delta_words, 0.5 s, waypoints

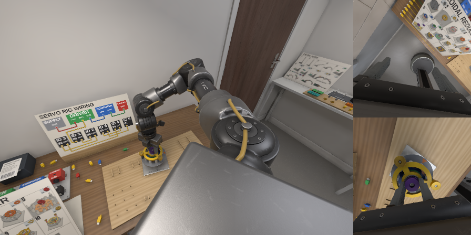R -128 625 441, 0 100 0, 90 0 -44, 35. L -588 311 -159, 0 100 0, 50 0 87, 110. Base. Head -60 42. Camera 756, 0 67 74, 100 0 0

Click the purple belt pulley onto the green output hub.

R up 2 close 8 L right 0 B500500500
